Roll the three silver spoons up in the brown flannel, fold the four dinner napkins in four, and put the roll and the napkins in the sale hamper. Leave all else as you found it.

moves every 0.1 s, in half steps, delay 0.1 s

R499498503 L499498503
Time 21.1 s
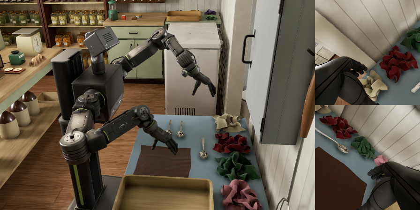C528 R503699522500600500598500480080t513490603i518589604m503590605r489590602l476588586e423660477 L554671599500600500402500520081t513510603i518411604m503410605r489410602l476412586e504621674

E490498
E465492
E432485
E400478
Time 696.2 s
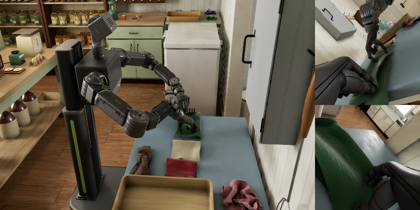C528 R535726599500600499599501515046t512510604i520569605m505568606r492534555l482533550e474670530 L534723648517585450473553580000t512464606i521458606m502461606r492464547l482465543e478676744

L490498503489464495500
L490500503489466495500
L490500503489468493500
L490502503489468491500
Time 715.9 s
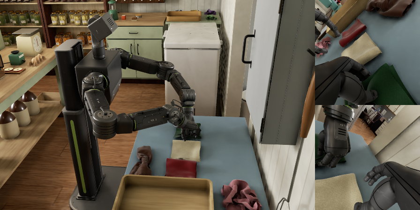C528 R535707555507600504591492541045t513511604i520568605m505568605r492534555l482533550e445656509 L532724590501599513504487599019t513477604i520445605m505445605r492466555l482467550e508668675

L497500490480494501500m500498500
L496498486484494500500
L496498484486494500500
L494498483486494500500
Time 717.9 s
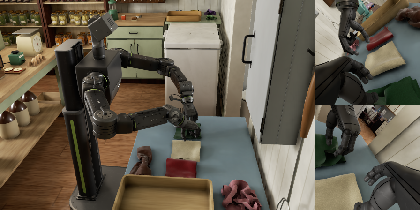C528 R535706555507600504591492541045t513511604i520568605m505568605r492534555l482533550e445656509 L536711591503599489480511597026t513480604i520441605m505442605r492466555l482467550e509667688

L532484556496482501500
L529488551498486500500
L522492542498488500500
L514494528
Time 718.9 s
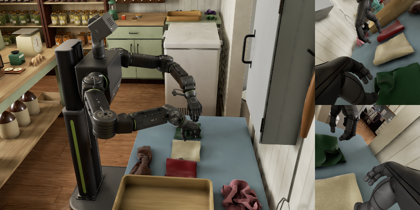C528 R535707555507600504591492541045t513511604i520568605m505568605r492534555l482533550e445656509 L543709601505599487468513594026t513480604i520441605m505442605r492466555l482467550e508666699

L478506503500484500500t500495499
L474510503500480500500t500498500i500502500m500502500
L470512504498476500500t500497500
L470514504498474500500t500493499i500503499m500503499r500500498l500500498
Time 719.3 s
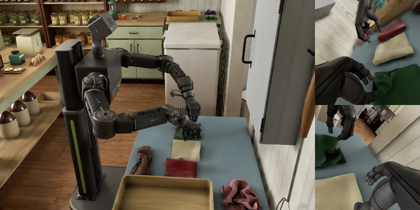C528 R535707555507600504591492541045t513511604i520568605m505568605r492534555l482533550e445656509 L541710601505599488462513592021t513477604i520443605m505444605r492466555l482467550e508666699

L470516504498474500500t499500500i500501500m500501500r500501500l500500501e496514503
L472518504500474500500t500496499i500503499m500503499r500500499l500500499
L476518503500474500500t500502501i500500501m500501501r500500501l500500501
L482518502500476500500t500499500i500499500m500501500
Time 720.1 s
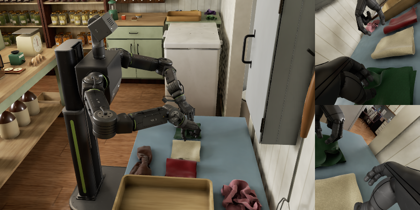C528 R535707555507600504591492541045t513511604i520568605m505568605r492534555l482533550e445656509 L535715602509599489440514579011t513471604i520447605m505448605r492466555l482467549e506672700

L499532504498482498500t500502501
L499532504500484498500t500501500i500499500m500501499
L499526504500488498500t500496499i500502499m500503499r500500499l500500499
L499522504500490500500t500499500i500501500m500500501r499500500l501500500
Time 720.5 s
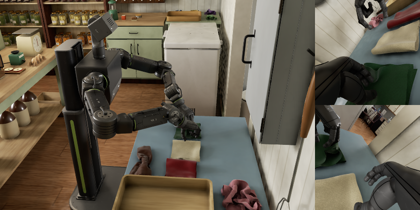C528 R535706555507600504591492541045t513511604i520568605m505568605r492534555l482533550e445656509 L535720602511599489433516572015t513474604i520447605m505447605r492466556l482467550e505677699

Lt500500501m500499501r499500500
Lt500502501i500499501r500500501
L498502502
hold
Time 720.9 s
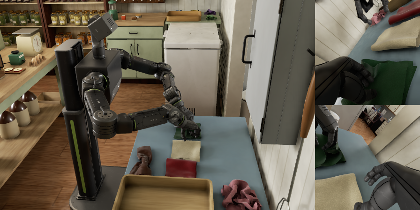C528 R535707555507600504591492541045t513511604i520568605m505568605r492534555l482533550e445656509 L535723602511599489430515569014t513474605i520448605m505447606r491466556l482467550e504679699

hold
L498502502
L498504502
L498508502
L498510502
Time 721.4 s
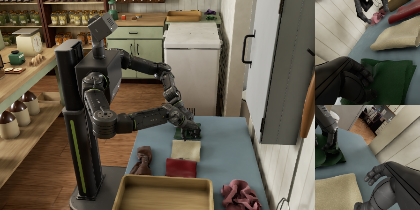C528 R535707555507600504591492541045t513511604i520568605m505568605r492534555l482533550e445656509 L535724602511599489430515569014t513474605i520447606m505447606r492466556l483467550e504679699

L498512502
L498512500
L498512500
L498510500
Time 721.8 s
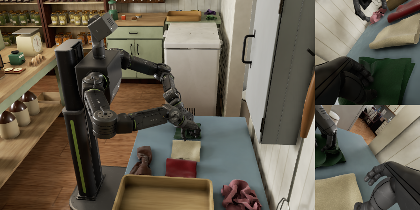C528 R535706555507600504591492541045t513511604i520568605m505568605r492534555l482533550e445656509 L535725602511599489430515569014t513474605i520447606m505447606r492466556l483467550e504680699

L498498502
L500498502
hold
hold
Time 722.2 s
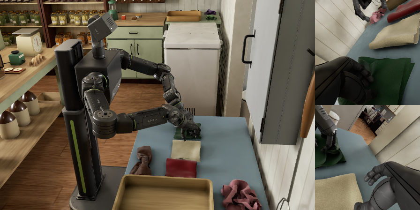C528 R535707555507600504591492541045t513511604i520568605m505568605r492534555l482533550e445656509 L535725602511599489430515569014t512474605i520447606m505447606r492466556l483467550e503680698

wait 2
L500500500t500502500i500498500m500498500
Lt500503500
L502500498t500505500i500497500m500496500
L502500498m500498500
L504500497t501507500i500496500m500496500
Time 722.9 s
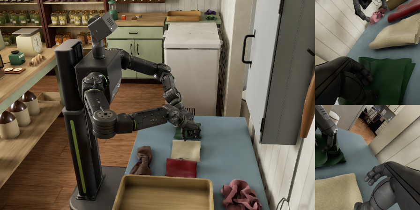C528 R535706555507600504591492541045t513511604i520568605m505568605r492534555l482533550e445656509 L535725602511599489430515569018t512476604i520445606m505445606r492466556l483467550e504680698

L504500497i500498500m500498500
L504500497502500500500t501508500i500496500m500496500
L504500497i500498500m500498500
L504500497502500502500t501510500i500495500m500495500
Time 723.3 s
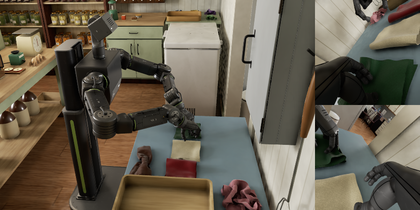C528 R535706555507600504591492541045t513511604i520568605m505568605r492534555l482533550e445656509 L536725601511599489430515569026t513480604i520442606m505441606r492466556l483467550e504680697

L504500497t500508500i500497500m500497500
L504500497502500502500t500511500i500495500m500495500
L503502496502500502500t500508500i500497500m500497500
L505502495503498504500t500510500i500495500m500495500
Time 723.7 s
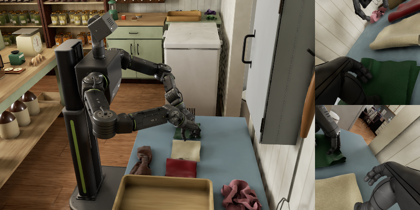C528 R535706555507600504591492541045t513511604i520568605m505568605r492534555l482533550e445656509 L536725601510599491429514570037t513487604i520437606m505437606r492466556l483467550e504680696

L503502496503500504500t500507500i500497500m500497500
L505502495503500504500t500510500i500495500m500495500
L506502497
L506500497502500502500t501509500i500495500m500495500
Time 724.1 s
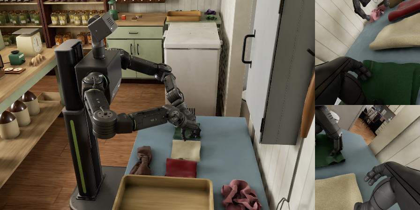C528 R535706555507600504591492541045t513511604i520568605m505568605r492534555l482533550e445656509 L537725600508599492429511570049t513493604i520432606m505432606r492466556l483467550e505679694

L504502497502500502500t501508500i500496500m500496500
L503502496t500508500i500495500m500495500
L503502496502500502500t500507500i500495500m500495500
L503500496t500507499i500495500m500493500
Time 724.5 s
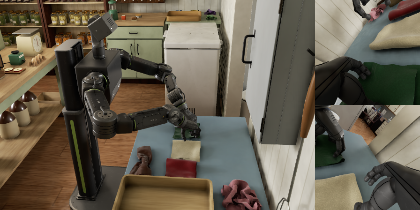C528 R535706555507600504591492541045t513511604i520568605m505568605r492534555l482533550e445656509 L538725599507600494429509570060t513500604i520427606m506428606r492466556l483467550e505678693

L506500497t501507499i500496500m500492500
L506500497t501507498i500496499m500490499
L505500495500500502500t500506499i500496500m499489499
L503500496i500496500m499490499
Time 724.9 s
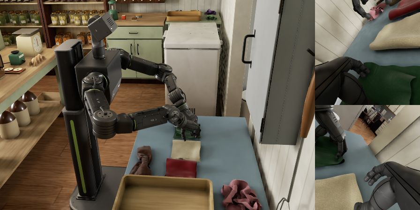C528 R535706555507600504591492541045t513511604i520568605m505568605r492534555l482533550e445656509 L539725598506600494429508570072t513506604i520422606m506422605r492466556l483467550e505678691

L503500496i500497500m499492499
L504500497i500498500m500494500
L504498497502500500500t500501500i500496500m500495500
L504498497t501500500i500497500m500498500
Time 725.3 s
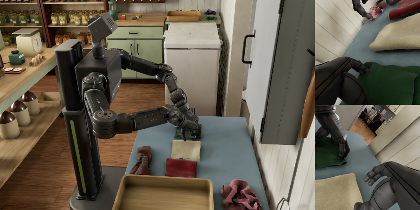C528 R535707555507600504591492541045t513511604i520568605m505568605r492534555l482533550e445656509 L540726597505600495429507570081t513511603i520417605m505411604r492466556l483467550e506678690

Li500497499m500499500
L502500498t500499501m501501501
Lt499498501m501502501
L502498500i500499500m500503501
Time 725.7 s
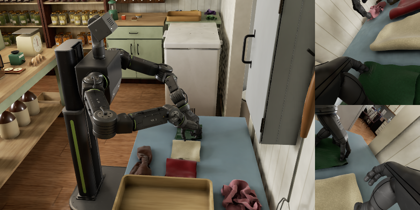C528 R535707555507600504591492541045t513511604i520568605m505568605r492534555l482533550e445656509 L541726596505600496429507570081t513511603i520413605m505409605r492466556l483467550e506677689

Lm500502500
Lt500498501
Li500502501
Lt500494501i500505501m500503500r500500499l500500499
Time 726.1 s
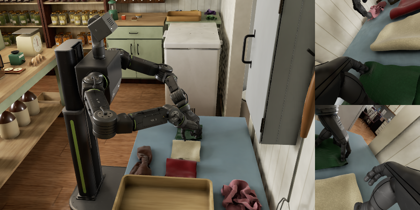C528 R535706555507600504591492541045t513511604i520568605m505568605r492534555l482533550e445656509 L541726596505600496429507570081t512509604i520412605m505412605r492466556l483467550e506677689

Lt500492502i499506501m500504500r500500497l500500498
Lm500504500
Lt500497501i500503500m500503500l500500498
Lr500500498
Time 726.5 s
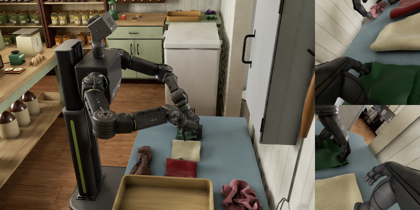C528 R535706555507600504591492541045t513511604i520568605m505568605r492534555l482533550e445656509 L541725596505600496429507570074t512504605i519419606m505416605r492466553l482467548e506677689

Lt501500500r500499499l500499499
Lt501500500i500499500
L498494502t500501500i500498500m500499500
L498488502i500497500r500500502l500500501
L498478502t500503499i500495499m500497500l500501502
L498468502m500498500l500501502
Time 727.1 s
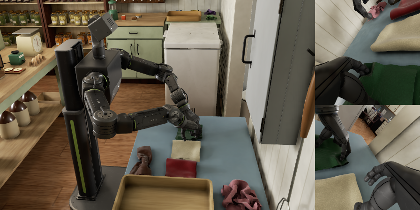C528 R535707555507600504591492541045t513511604i520568605m505568605r492534555l482533550e445656509 L541725596505600496429507570076t513505605i520417606m505416605r492466553l482466548e506677689

L498462502r500500502l500501502
L498458502t500499500i500501500m500501500
L499460506t500495501i500503501m500502500r500500501
L498462512498502498500t500498500i500502500m500501500
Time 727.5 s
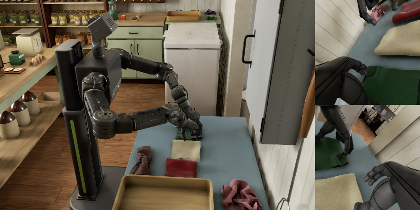C528 R535706555507600504591492541045t513511604i520568605m505568605r492534555l482533550e445656509 L541719596505600496429507570079t513506604i520415605m505415605r492466555l482468550e507675689

L497464523496506497500t500498500i500501500e504482530
L496464533491508495500t500495501i500503500m500503500r500500499l501499499e501484542
L494464543489512491500t500497500r500501500l501500500e496486563
L493466551487516490500t500497500i500501500m500502500r500501500
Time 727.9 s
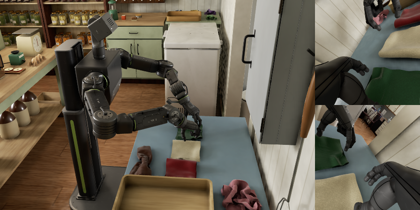C528 R535707555507600504591492541045t513511604i520568605m505568605r492534555l482533550e445656509 L541714599507600493431510572071t513502605i520418605m505417605r492466555l482467550e507672693

L492466560484518488500t500502499r500500501
L491468568482520486500t500497500i500504500m500505500
L491470572482520486500t500496500
L492472576482522486500t500495500i500504500m500505500
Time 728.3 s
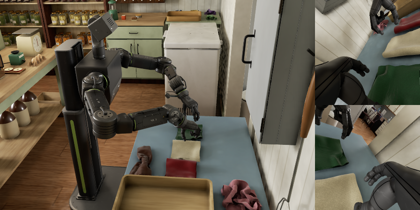C528 R535707555507600504591492541045t513511604i520568605m505568605r492534555l482533550e445656509 L540709608512598484439520577067t513500605i520421606m505421605r492466556l483468550e505671705

L492472576482520488500t500496500i500504500m500505500
L492474576482520488500t500496500i500504500m500505500
L490476576483518490500i500504500
L490478578483516490500t500497500i500501500m500501500r500500499
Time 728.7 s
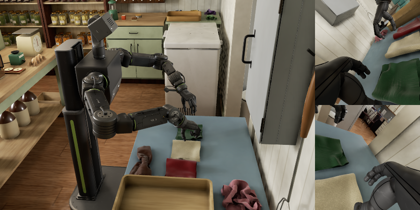C528 R535706555507600504591492541045t513511604i520568605m505568605r492534555l482533550e445656509 L539705618517595473449531580056t513495605i520426606m505427605r492466556l483468550e500670720

L489480584483516490500t500501500m500501500
L490482590483516492500t499500500e445462586
L486484597483518492500t500495500i500503500m500503500l500500499e442450582
L487484601481516492500t500497500m500503500l500499500
